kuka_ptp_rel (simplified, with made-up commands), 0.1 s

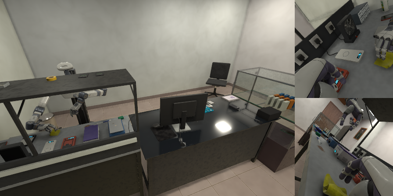R joints 43 25 -25 59 106 -68 -78, 662 -140 790, 18 57 -80, 24 76 60, 39, tips 15 20 124, 23 74 125, 6 74 125, -10 40 66, -21 39 59. L joints 77 35 -64 82 83 -61 4, 663 93 938, -1 -21 -98, -76 63 -13, 21, tips 15 -21 124, 15 -72 125, 6 -43 74, -10 -40 66, -21 -40 59. Torso joints 586. Base. Camera 2043 465 1710, -85 27 -45, 31 95 -3

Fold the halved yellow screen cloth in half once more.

R: PTP_REL {A1 1.73, A2 1.69, A3 -2.69, A4 1.64, A5 -1.48, A6 0.05, A7 3.43}
R: GRIP(45.5)
R: SET_thumb({thumb_x 0.7, thumb_y -1.5, thumb_z 0.6})
L: PTP_REL {A1 -0.08, A2 0.08, A3 0.01, A4 0.07, A5 0.00, A6 0.07, A7 -0.02}
L: GRIP(21.4)
